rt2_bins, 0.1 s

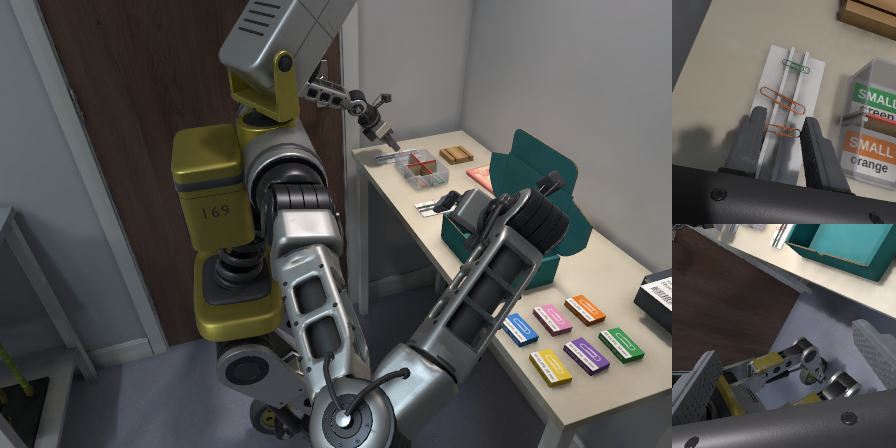R 317 -233 286, 14 78 -61, 69 -52 -51, 110. L 474 548 49, 61 9 -79, 14 -99 0, 30. Base. Camera -12 -759 720, 17 80 -58, 97 -24 -4

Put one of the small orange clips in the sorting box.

0 128 128 128 128 128 128 0 130 115 137 127 134 125 194 128 128 128
